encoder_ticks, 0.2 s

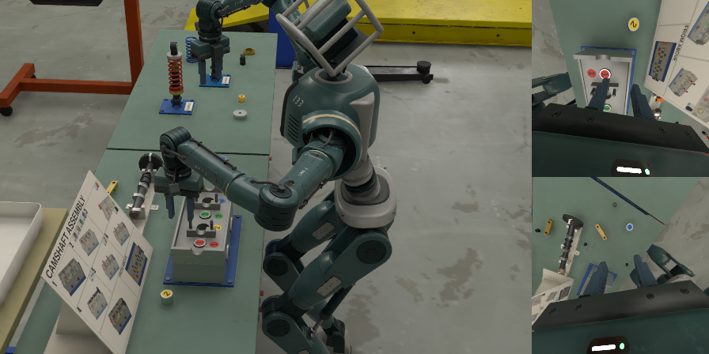R joints 141 42 -115 107 -52 91 -74, 382 -176 336, 0 0 -100, -75 -67 0, 46. L joints 102 71 -91 111 98 -98 120, 404 338 203, -1 -1 -100, 98 -18 0, 38. Torso joints 325. Base. Camera 154 1717 1229, 2 -84 -55, -100 -4 2
3657,2522,740,3270,1460,3085,1206,46,3212,2859,1010,3311,3164,930,3416,38,325,0,0,2048

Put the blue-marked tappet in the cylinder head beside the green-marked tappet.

3657,2574,673,3365,1412,3013,1373,46,3205,2887,1014,3224,3139,917,3300,38,325,0,0,2048
